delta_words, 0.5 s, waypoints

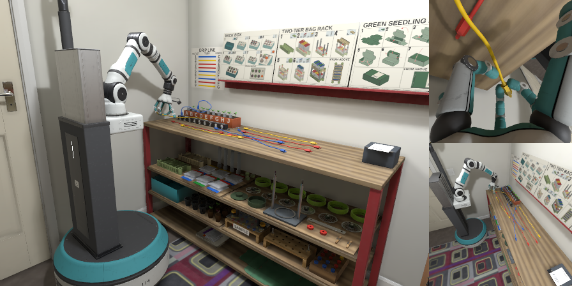R -361 334 1890, -24 95 -19, -76 -30 -58, 23, tips 0 -19 133, 113 -36 129, 12 16 133, -12 15 133, -113 -37 129. Base. Camera 1173, 1 27 96, 100 -2 0

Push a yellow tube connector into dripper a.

R right 3 up 39 away 3 tipaway 8 ccw 1 tipright 14 close 15t500500500i501500500m490496494r508500497l500500500 B500500500
